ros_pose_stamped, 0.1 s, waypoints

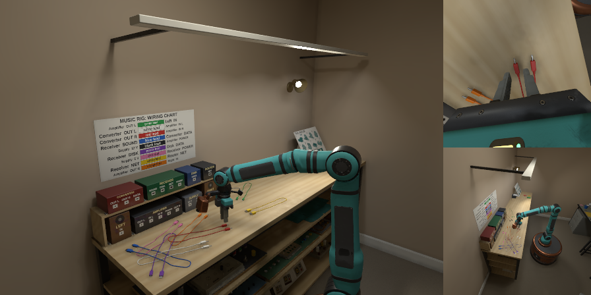R 632 56 46, 0 0 -100, -87 50 0, 26. Camera -100 1122 733, 55 -80 -24, -82 -57 -1
pose: {position: {x: 0.6316, y: 0.0558, z: 0.0465}, orientation: {x: -0.501, y: 0.865, z: 0.002, w: 0.002}}
gripper: {position: 0.0265}

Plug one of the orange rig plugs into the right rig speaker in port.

pose: {position: {x: 0.6313, y: 0.0552, z: 0.0198}, orientation: {x: -0.501, y: 0.865, z: 0.002, w: 0.002}}
